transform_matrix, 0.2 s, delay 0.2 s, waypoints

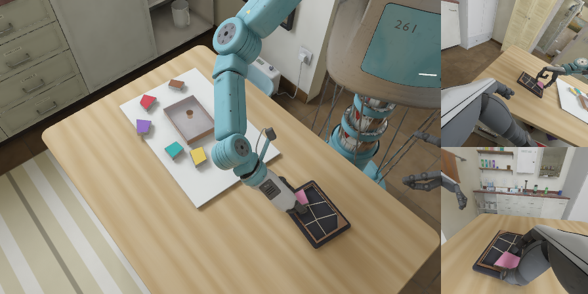R 461 -163 858, -42 43 -80, 71 70 1, 26, tips 15 18 125, 15 74 126, 6 44 65. L 308 70 939, -21 -85 -49, -93 2 36, 96, tips 15 12 123, 21 -106 124, 4 -106 125. Base. Camera 900 -203 1667, -53 -19 -82, -33 94 0
right matrix: -0.565 0.713 -0.416 0.461 0.567 0.701 0.432 -0.163 0.600 0.008 -0.800 0.858; gripper: 0.026; thumb: 0.015 0.018 0.125; index: 0.015 0.074 0.126; middle: 0.006 0.044 0.065
left matrix: 0.294 -0.932 -0.212 0.308 -0.534 0.024 -0.845 0.070 0.793 0.362 -0.490 0.939; gripper: 0.096; thumb: 0.015 0.012 0.123; index: 0.021 -0.106 0.124; middle: 0.004 -0.106 0.125
base: 0.000 0.000 0.000

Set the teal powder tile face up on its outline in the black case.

right matrix: -0.568 0.711 -0.415 0.461 0.564 0.704 0.433 -0.163 0.599 0.012 -0.800 0.866; gripper: 0.025; index: 0.015 0.075 0.126; middle: 0.006 0.044 0.073
left matrix: 0.294 -0.932 -0.212 0.307 -0.534 0.024 -0.845 0.069 0.793 0.362 -0.490 0.939
